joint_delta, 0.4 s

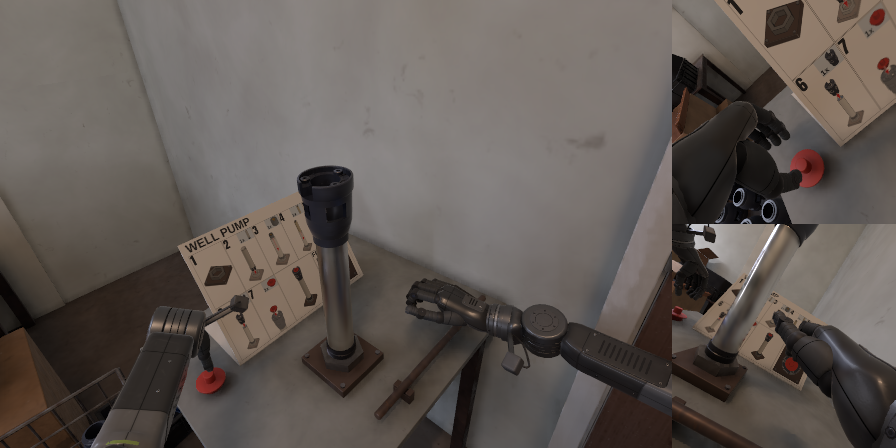R joints 12 30 -22 87 102 -16 -66, 548 -165 111, 56 44 -70, 64 31 71, 0, tips 65 95 80, 23 80 105, 5 84 111, -14 79 106, -32 68 91. L joints 58 22 -54 47 34 -46 36, 696 255 93, 8 -5 -100, -98 -16 -7, 42, tips 15 -18 124, 21 -75 126, 4 -75 125, -13 -76 122, -28 -78 109. Torso joints 323. Base. Camera 117 183 665, 80 -33 -50, -42 -90 -7

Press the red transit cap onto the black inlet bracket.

R500499502499501498497500t499501500i500501500m500500500r500500500l500500500 L493473486453451526522501t500501500i500500500m500501499r500500500l500500500 B500500500
